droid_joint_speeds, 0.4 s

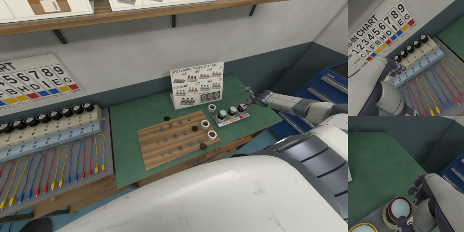R joints 0 79 -33 71 44 -26 85, 439 -715 104, 21 9 -97, 49 -87 2, 30, tips 16 15 107, 16 78 108, 6 43 74, -10 40 66, -21 39 59. L joints -13 64 43 122 71 -90 13, 412 469 401, 0 0 -100, -100 0 0, 96, tips 15 12 123, 21 -106 124, 4 -106 125, -13 -107 122, -28 -104 102. Torso joints 846. Base. Head -22 55. Camera 117 -27 746, 53 -21 -82, -37 -93 0

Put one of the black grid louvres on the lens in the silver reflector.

[0.07, 0.01, -0.06, 0.36, -0.34, -0.27, 0.32, 0.69, 0.000, 0.000, 0.000, 0.000, 0.000, 0.000, 0.000, 0.000, 0.000, 0.000, 0.000, 0.000, 0.000, 0.000, 0.000, 0.00, 0.00, 0.00, 0.00, 0.00, 0.00, 0.00, 0.00, 0.000, 0.000, 0.000, 0.000, 0.000, 0.000, 0.000, 0.000, 0.000, 0.000, 0.000, 0.000, 0.000, 0.000, 0.000, -0.001, 0.000, 0.000, 0.000, 0.00, 0.00]
